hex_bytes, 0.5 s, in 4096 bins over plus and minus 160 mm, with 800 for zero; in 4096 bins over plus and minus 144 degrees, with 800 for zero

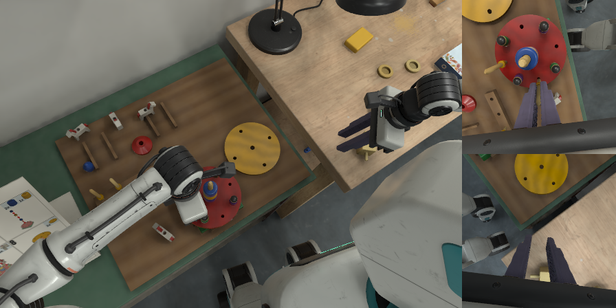R 329 718 307, -25 97 5, 21 0 98, 28. L -50 745 150, 0 100 0, 40 0 -92, 7. Base. Camera 871, 6 94 35, 100 -7 0

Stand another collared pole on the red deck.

800800800800800800C738097F787C800800800FFF800800800
